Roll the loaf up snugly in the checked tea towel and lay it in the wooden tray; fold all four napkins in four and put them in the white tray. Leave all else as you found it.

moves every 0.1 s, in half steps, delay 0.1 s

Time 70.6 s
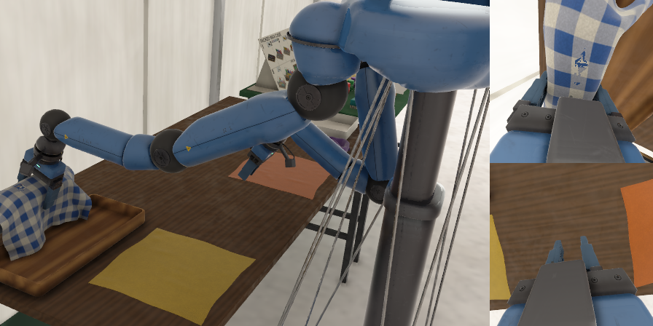C523 R514680650455587522544500590036e605659602 L377679589466592516584538460081e470623546

L514524495501500502500
L517520492
L520514490499500498500
L524510489498500497500
L529510488498500497500
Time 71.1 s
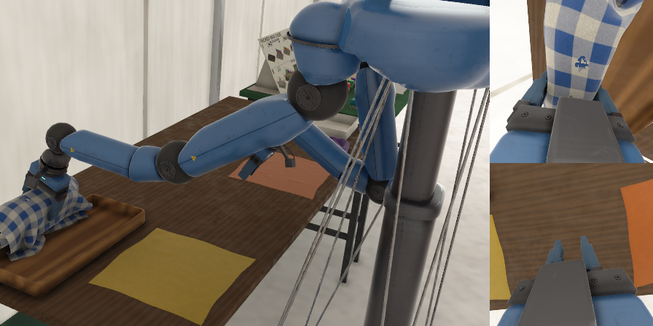C523 R514680650455587522544500590036e605659602 L381686587466593516584538460081e474629544

L530510487499500496500
L527508486498500494500
L527508486496500495500
L527510486495502494500
L527510486497500492500
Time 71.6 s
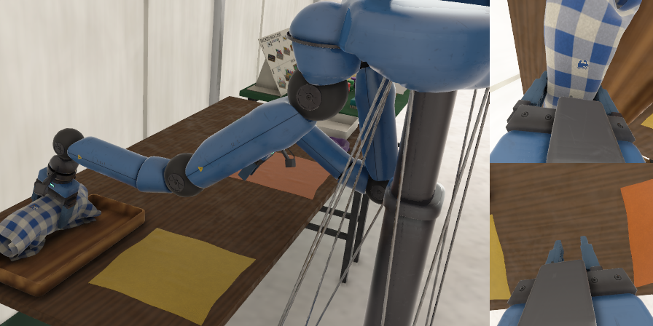C523 R514680650455587522544500590036e605659602 L388690583470595514585533459081e479635542

L526508488497500492500
L527508489495500491500
L526508488495500491500
L526508488495500491500
L526508488495500491500
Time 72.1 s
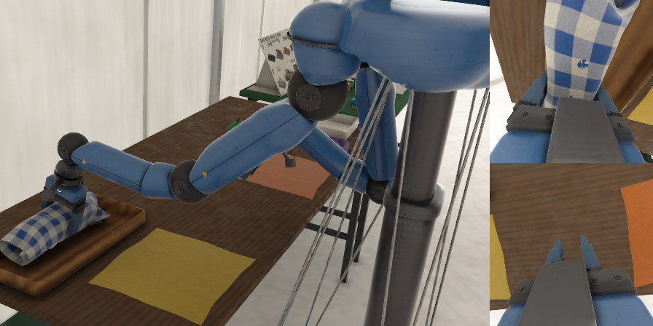C523 R514680650455587522544500590036e605659602 L395693580479597510588524458081e481638541

L524508489494500489500
L523508487494500489500
L520508490494500489500
L518508491494500489500
L514506495495500491500
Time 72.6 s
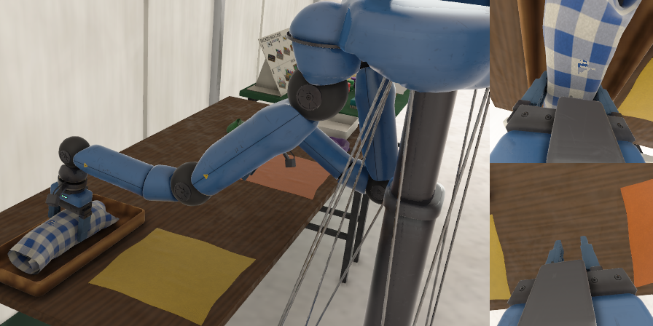C523 R514680650455587522544500590036e605659602 L401696577489599505590512457081e481637541

L512506496497500492500
L512506496497500492500
L512508496495500491500
L508506497497500492500
L506504498497500492500
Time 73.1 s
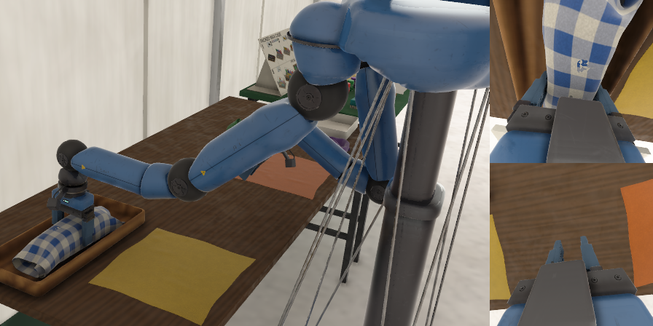C523 R514680650455587522544500590036e605659602 L404699576497600501590503457081e479635542

L503502498
hold
hold
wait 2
L500498500
L500502500
